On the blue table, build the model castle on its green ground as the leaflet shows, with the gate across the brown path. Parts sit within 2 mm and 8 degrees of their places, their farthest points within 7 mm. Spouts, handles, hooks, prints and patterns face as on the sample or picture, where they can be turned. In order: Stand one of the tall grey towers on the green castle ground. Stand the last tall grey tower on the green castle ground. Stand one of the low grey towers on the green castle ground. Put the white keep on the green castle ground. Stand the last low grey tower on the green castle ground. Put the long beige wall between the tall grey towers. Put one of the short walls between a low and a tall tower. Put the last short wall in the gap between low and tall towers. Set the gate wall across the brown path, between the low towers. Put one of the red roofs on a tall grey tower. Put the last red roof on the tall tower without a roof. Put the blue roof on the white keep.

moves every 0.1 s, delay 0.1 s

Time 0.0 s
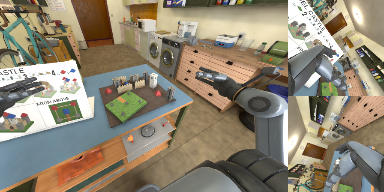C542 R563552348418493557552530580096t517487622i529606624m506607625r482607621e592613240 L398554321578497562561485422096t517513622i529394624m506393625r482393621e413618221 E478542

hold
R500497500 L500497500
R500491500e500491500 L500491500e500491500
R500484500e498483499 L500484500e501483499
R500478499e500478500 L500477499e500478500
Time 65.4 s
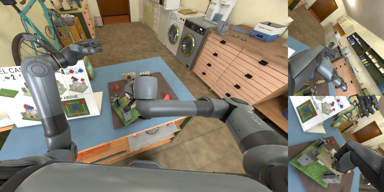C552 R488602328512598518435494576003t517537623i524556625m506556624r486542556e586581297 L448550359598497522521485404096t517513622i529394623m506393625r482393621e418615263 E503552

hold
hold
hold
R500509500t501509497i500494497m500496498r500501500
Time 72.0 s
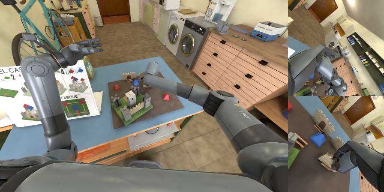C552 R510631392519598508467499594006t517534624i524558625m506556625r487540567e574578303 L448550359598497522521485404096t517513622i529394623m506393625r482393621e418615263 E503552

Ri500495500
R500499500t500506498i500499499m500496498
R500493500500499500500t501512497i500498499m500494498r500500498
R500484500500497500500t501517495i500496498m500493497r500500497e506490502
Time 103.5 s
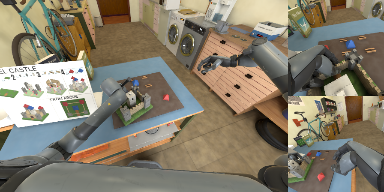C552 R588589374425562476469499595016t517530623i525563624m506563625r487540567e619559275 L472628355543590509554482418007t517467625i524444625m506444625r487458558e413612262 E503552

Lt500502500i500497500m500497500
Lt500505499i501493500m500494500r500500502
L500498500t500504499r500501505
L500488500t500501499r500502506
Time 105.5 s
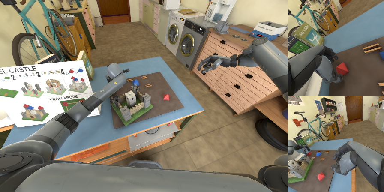C552 R588589374425562476469499595016t517530623i525563624m506563625r487540567e619559275 L444634384500600499565499424056t516490624i527417625m506417625r487460567e415598288 E503552

L500507500
L500513499
L500515499
L500515500t500496500i500502500m500502500
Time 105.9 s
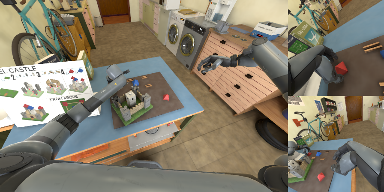C552 R588589374425562476469499595016t517530623i525563624m506563625r487540567e619559275 L444638384500600499565499424056t516490624i527417625m506417625r487460567e416600287 E503552

L500513500t500497500i500501500m500501500
L500510500t501493500i500502500m500503500r500500499
L500505500t500498500i500503500m500503500r500500501
Lt500496500i500502500m500502500r500500499
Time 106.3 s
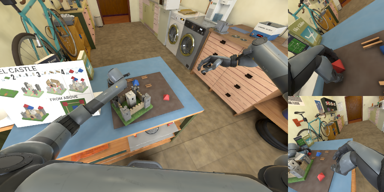C552 R588589374425562476469499595016t517530623i525563624m506563625r487540567e619559275 L444642385500600499565499424051t517486624i527419625m506419624r487460566e417600286 E503552

L500503500500500500500t500492499i500505499m500504499r500500498
Lt501488498i500506499m500506499r500500497
Lt501487498i500506499r500500497
Lt501488499i500505500m500505500r500500497
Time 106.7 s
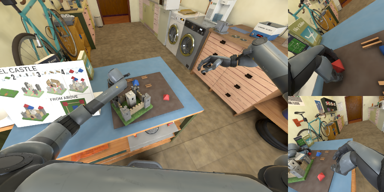C552 R588589374425562476469499595016t517530623i525563624m506563625r487540567e619559275 L444643385500600499565499424041t516481623i526424624m506424624r487460564e417601286 E503552

Lt501490499i500505500m500505500r500500497
Lt501490499i500505500m500505499r500500497
Lt501489498i500506499m500505499r500500497
L499502500t501488498m500505499
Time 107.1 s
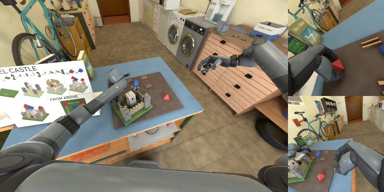C552 R588589374425562476469499595016t517530623i525563624m506563625r487540567e619559275 L444643385500600499565499424039t516480623i526425624m506425624r487460561e417601286 E503552

L499495500500503501500r500499497
L499485500500508501500
L500472499500513500500
L502464497500516500500e481487499
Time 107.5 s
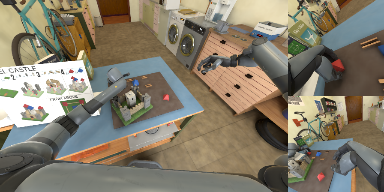C552 R588589373425562476469499595016t517530623i525563624m506563625r487540567e619559274 L444638384499600499558500419038t516480623i526425624m506425624r487459558e413599285 E503552

L505458495500518500500r500499499
L507455494500519500500
L512456491500519499500
L516459488500519499500
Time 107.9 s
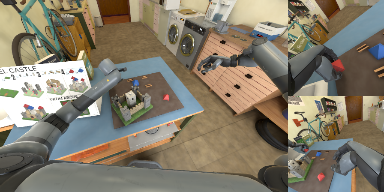C552 R588589374425562476469499595016t517530623i525563624m506563625r487540567e619559275 L447620382499600500534500406038t516480623i526425624m506425624r487458557e406593285 E503552

L520463484499519500500
L525467481499519500500
L529473478500518500500
L533480475500518500500
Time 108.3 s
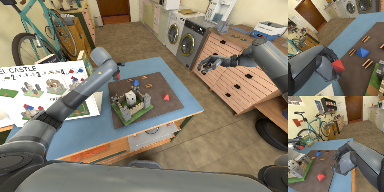C552 R588589374425562476469499595016t517530623i525563624m506563625r487540567e619559275 L457604375500600499506499400038t516480623i526425624m506425624r487458557e404590286 E503552

L535487474499519500500
L536492473499519499500e501499502
L537496473500519499500
L537499473500518500500
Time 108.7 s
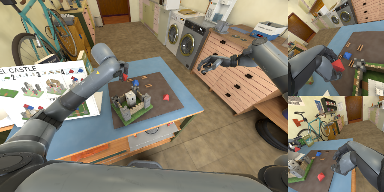C552 R588589374425562476469499595016t517530623i525563624m506563625r487540567e619559275 L472599363500600499477499403038t516480623i526425624m506425624r487458557e405590287 E503552

L537501472499518500500
L536503472499519499500
L536504473500519499500
L536506473500519500500
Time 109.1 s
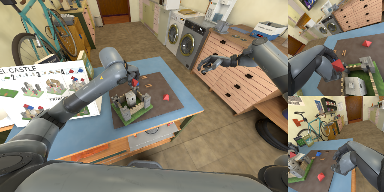C552 R588589374425562476469499595016t517530623i525563624m506563625r487540567e619559275 L489600351500600499450499413038t516480623i526425624m506425624r487458557e408592288 E503552

L533510475500519500500
L529514479499518499500
L519517486499516499500
L509517493500514499500
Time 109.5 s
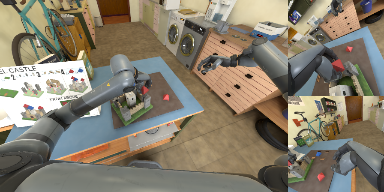C552 R588589374425562476469499595016t517530623i525563624m506563625r487540567e619559275 L503605341500600499428499431038t516480623i526425624m506425624r487458557e411594289 E503552

L503511498500509500500
hold
L500500500
hold
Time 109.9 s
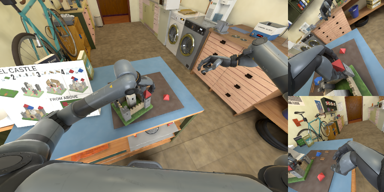C552 R588589374425562476469499595016t517530623i525563624m506563625r487540567e619559275 L504609340500600499421499439038t516480623i526425624m506425624r487458557e411594288 E503552

hold
L499500499501500500500
L499501499502500500500
L500502500
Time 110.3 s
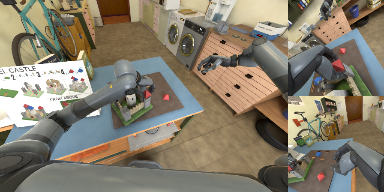C552 R588589374425562476469499595016t517530623i525563624m506563625r487540567e619559275 L504609340500600500421500439038t516480623i526425624m506425624r487458557e411595288 E503552

L500503500
L500504500
L500505500
L500508500
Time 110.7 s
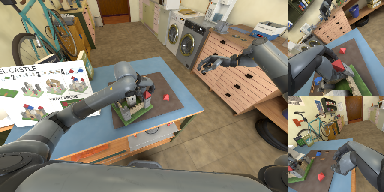C552 R588589374425562476469499595016t517530623i525563624m506563625r487540567e619559275 L504610340500600501421500439038t516480623i526425624m506425624r487458557e410595287 E503552

L500512499
L500511499
L500507500
hold
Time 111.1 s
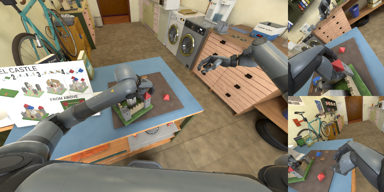C552 R588589374425562476469499595016t517530623i525563624m506563625r487540567e619559275 L504613341500600501421501439038t516479623i526425624m506425624r487458557e410596287 E503552

L500505500499499501500
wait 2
L499503500t501491499i500504500r500499500
L499502500t500497500i500501500m500502500
L500502500t500501500i500499500m500499500r500501500
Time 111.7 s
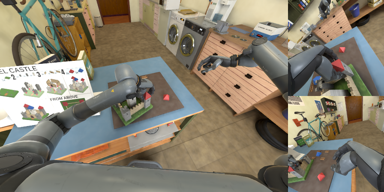C552 R588589374425562476469499595016t517530623i525563624m506563625r487540567e619559275 L504613340499600501421500438038t516480623i526425624m506425624r486457556e410596287 E503552

Lt500501500r500501500
Lt500502500i500498500m500498500
Lt500502500i500498500m500498500
Lt500506500i500495500m500495500r500500501
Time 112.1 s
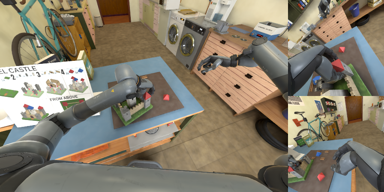C552 R588589374425562476469499595016t517530623i525563624m506563625r487540567e619559275 L504613340499600500422500438042t516482623i526423624m506423624r487458557e410596286 E503552

L500496500t501506500m500495500r500501505
L500484500r500500506
L503472501500502500500r500500506
L513465506500507500500t500502500i500498500m500498500r500501505
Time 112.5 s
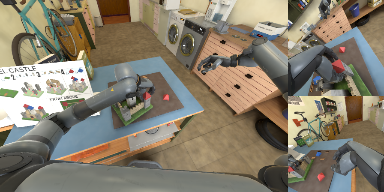C552 R588589374425562476469499595016t517530623i525563624m506563625r487540567e619559275 L504609340499600500421500438052t516487623i527419624m506418624r487459561e411594289 E503552

L525465513500512500500t500502500r500501504
L537476520500514500500r500501503
L545489523500515500500
L548500524500516499500
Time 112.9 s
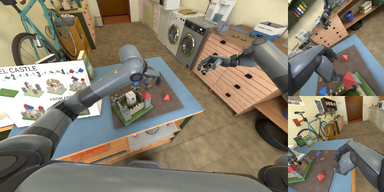C552 R588589374425562476469499595016t517530623i525563624m506563625r487540567e619559275 L517596347499600500411499454056t516489623i527418624m506417624r487460566e425585303 E503552

L546509524500516499500
L540522521500515499500
L533535517500515499500
L523545513501516499500
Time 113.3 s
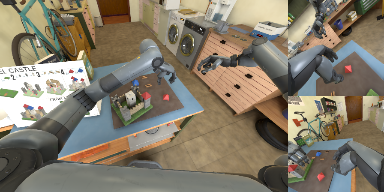C552 R588589374425562476469499595016t517530623i525563624m506563625r487540567e619559275 L536603357500600499403499476056t516489623i527417624m506417624r487460567e441581309 E503552

L515551509501516499500
L509552506500515499500
L505548503500514500500
L502538501501513500500
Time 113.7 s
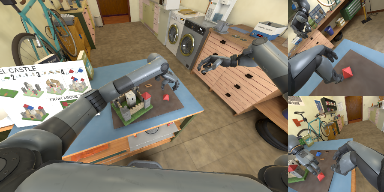C552 R588589374425562476469499595016t517530623i525563624m506563625r487540567e619559275 L542624360500600499400500500056t516489623i527417624m506417624r487460567e450584307 E503552

L500526500501511499500
L500513500500506500500
L499504500500502500500
hold
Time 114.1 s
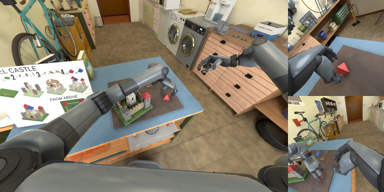C552 R588589374425562476469499595016t517530623i525563624m506563625r487540567e619559275 L543634360500600499401500513056t516489623i527417624m506417624r487460567e454584307 E503552

hold
L500507500
L500515500
L500517500500500501500
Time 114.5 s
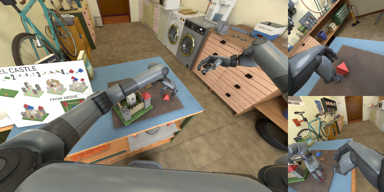C552 R588589374425562476469499595016t517530623i525563624m506563625r487540567e619559275 L542636360501600499401501513056t516489623i527417624m506417624r487460567e454585306 E503552

L499514500t500496500i500503500m500503500
L499512500t501497500i500501500m500501500
L500509500t501493500i500503500m500503500r500500499
L500505500t500498500m500503500r500500501
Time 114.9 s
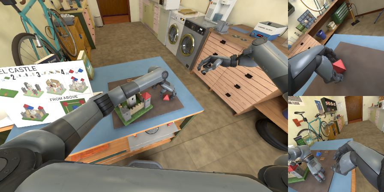C552 R588589374425562476469499595016t517530623i525563624m506563625r487540567e619559275 L542642360500600499401500513052t517487623i527419624m506418624r487460567e456586305 E503552

Lt500496500i500502500m500502500r500500499
Lt500491499i500504500m500504499r500500498
L500502500t501487499i500506500m500505499r500500497
Lm500505499r500500497
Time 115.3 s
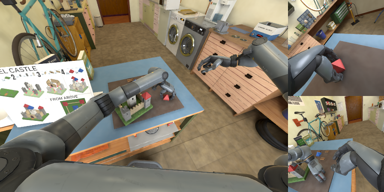C552 R588589374425562476469499595016t517530623i525563624m506563625r487540567e619559275 L542642361499600500401500513046t517484623i526422624m506422624r487460565e456586306 E503552

Lt501489499i500506500m500505500r500500497
Li499507500m500505500r500500497
Lt501490498r500500497
Li499507499m500506499r500500497
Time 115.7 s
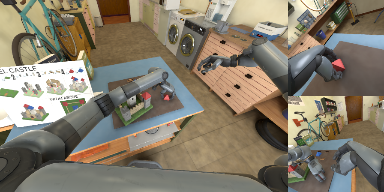C552 R588589374425562476469499595016t517530623i525563624m506563625r487540567e619559275 L543642361500600500401500513039t517480623i526424625m506425624r487460561e456586306 E503552

L499501500t501489498
L499493500500502500500r500499497
L498482500500505500500
L498466498500507500500
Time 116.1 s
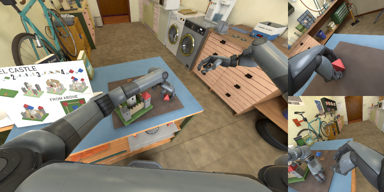C552 R588589373425562476469499595016t517530623i525563624m506563625r487540567e619559275 L542640360500600499401500516038t517479623i526425625m506425624r487459558e455585306 E503552

L496456496500509500500
L491451494500510500500t500489498r500499499
L485451491500510500500
L479453487500510500500e479486508
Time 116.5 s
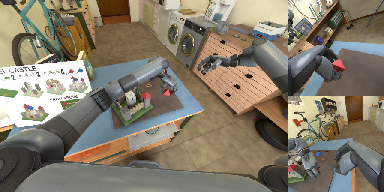C552 R588589374425562476469499595016t517530623i525563624m506563625r487540567e619559275 L539621359500600500404500529038t517480623i526425625m506425624r487458557e451579310 E503552

L473457483500511500500
L466465479499511501500
L461472476499510501500
L458480474499510500500
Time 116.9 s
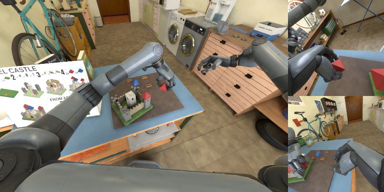C552 R588589374425562476469499595016t517530623i525563624m506563625r487540567e619559275 L527604351500600500410500544038t516479623i526425625m506425624r487458556e438577310 E503552

L456488472499510500500
L455494471499510501500
L454498471499511501500
L454501471499511501500
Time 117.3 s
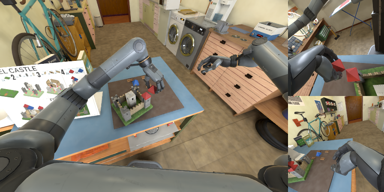C552 R588589374425562476469499595016t517530623i525563624m506563625r487540567e619559275 L508599338500600501418500557038t516479623i526425625m506425624r487458556e422581304 E503552

L454503472499510501500
L454505472499510500500e460496478
L455507472499510500500e457489476
L457510473499510501500e463492474
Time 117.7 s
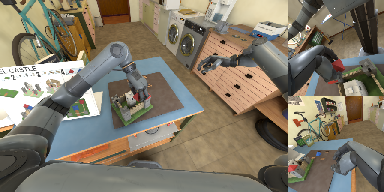C552 R588589374425562476469499595016t517530623i525563624m506563625r487540567e619559275 L488600326501600501428500569038t516479623i526425625m506425624r487458556e404580294 E503552

L462514476499510501500t502489498r500499500
L475518484499510500500
L487519492499508501500e491499491
L495513497499504501500e495496497
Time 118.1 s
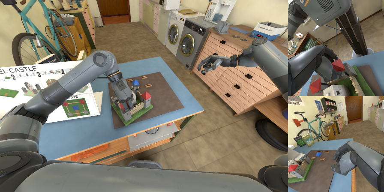C552 R588589374425562476469499595016t517530623i525563624m506563625r487540567e619559275 L475607317501600500439500579038t517480623i526425625m506425624r486457556e396579286 E503552

hold
hold
hold
L501500500500500499500
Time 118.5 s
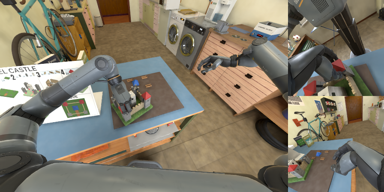C552 R588589373425562476469499595016t517530623i525563624m506563625r487540567e619559275 L473609317500600500440500580038t517480623i526425625m506425624r486457556e395579285 E503552

L501501502500500498500
L501501502
L501502500
L500503500
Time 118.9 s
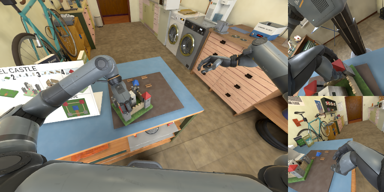C552 R588589374425562476469499595016t517530623i525563624m506563625r487540567e619559275 L474609317502600500440501580038t517480623i526425625m506425624r486457556e395579285 E503552

L500504500
L500508500
L500513499
L500511499
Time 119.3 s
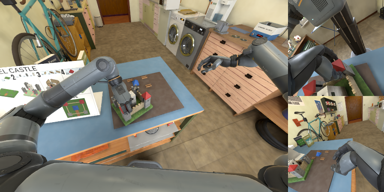C552 R588589374425562476469499595016t517530623i525563624m506563625r487540567e619559275 L474612318502600500440501580038t517480623i526425625m506425624r486457556e395581285 E503552

L500506500
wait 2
L500503500t501492499i500504499m500504499
L500501500t500497500i500501500m500501500
Lt500501500i500499500m500499500
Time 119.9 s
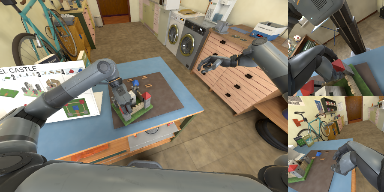C552 R588589374425562476469499595016t517530623i525563624m506563625r487540567e619559275 L474612317502600500440501580039t517481623i526425624m506425624r486457556e395581285 E503552

Lt500501500i500499500
Lt500502500i500498500m500498500
Lt500502500i500497500m500497500
Lt500506500i501494500m500494500r500501502
L500498500r500501505
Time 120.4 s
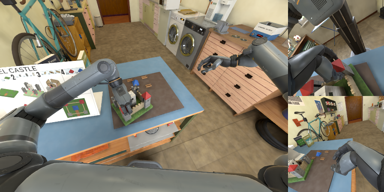C552 R588589374425562476469499595016t517530623i525563624m506563625r487540567e619559275 L474613317502600500440501580044t517483623i526423624m506423624r486457556e395581284 E503552

L500488499r500501505
L500477501500499500500r500501505
L501476514500495500500t500506500i501494500m500494500r500501505
L503480530500489500500r500501504
